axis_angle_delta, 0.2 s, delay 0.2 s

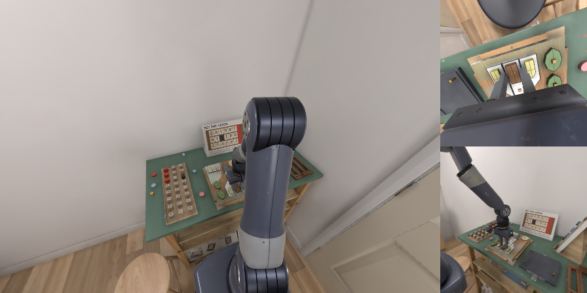R 395 -110 56, 0 0 -100, 1 100 0, 30. Base. Camera 20 123 702, 71 -26 -65, -35 -94 0

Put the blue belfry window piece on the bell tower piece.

position: 2.1 1.1 1.6; rotation: -0.02 -0.06 1.00 9.9
base: 0.0 0.0 0.0
